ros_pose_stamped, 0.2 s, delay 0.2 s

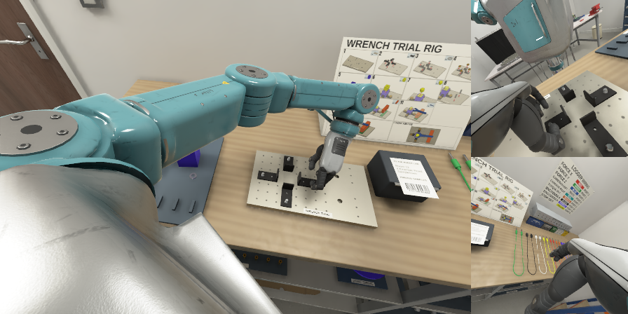R 537 -279 344, 0 1 -100, 100 0 0, 96, tips 15 -12 123, 21 106 124, 4 106 125. L 473 181 43, -16 19 -97, 77 64 0, 23, tips 17 -21 106, 17 -73 108, 6 -44 74. Base. Head 50 50. Camera 105 59 518, 42 49 -76, 76 -65 0
right_pose: {position: {x: 0.5374, y: -0.2792, z: 0.3444}, orientation: {x: -0.708, y: -0.706, z: -0.004, w: 0.001}}
right_gripper: {position: 0.0960}
right_thumb: {thumb_x: 0.0150, thumb_y: -0.0120, thumb_z: 0.1231}
right_index: {index_x: 0.0212, index_y: 0.1056, index_z: 0.1242}
right_middle: {middle_x: 0.0041, middle_y: 0.1063, middle_z: 0.1253}
left_pose: {position: {x: 0.4733, y: 0.1813, z: 0.0430}, orientation: {x: -0.419, y: -0.900, z: -0.051, w: 0.110}}
left_gripper: {position: 0.0227}
left_thumb: {thumb_x: 0.0167, thumb_y: -0.0206, thumb_z: 0.1062}
left_index: {index_x: 0.0167, index_y: -0.0730, index_z: 0.1080}
left_middle: {middle_x: 0.0062, middle_y: -0.0435, middle_z: 0.0741}
base: {forward: 0.0000, left: 0.0000, turn_left: 0.000}
head: {pan: 0.868, tilt: 0.867}

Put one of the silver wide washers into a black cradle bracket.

right_pose: {position: {x: 0.5373, y: -0.2792, z: 0.3445}, orientation: {x: -0.708, y: -0.706, z: -0.004, w: 0.000}}
right_middle: {middle_x: 0.0040, middle_y: 0.1063, middle_z: 0.1253}
left_pose: {position: {x: 0.4560, y: 0.2160, z: 0.1133}, orientation: {x: -0.272, y: -0.955, z: -0.033, w: 0.110}}
left_gripper: {position: 0.0230}
left_thumb: {thumb_x: 0.0168, thumb_y: -0.0208, thumb_z: 0.1062}
left_index: {index_x: 0.0167, index_y: -0.0731, index_z: 0.1079}
left_middle: {middle_x: 0.0062, middle_y: -0.0436, middle_z: 0.0742}
base: {forward: 0.0000, left: -0.0002, turn_left: 0.000}
head: {pan: 0.866, tilt: 0.866}
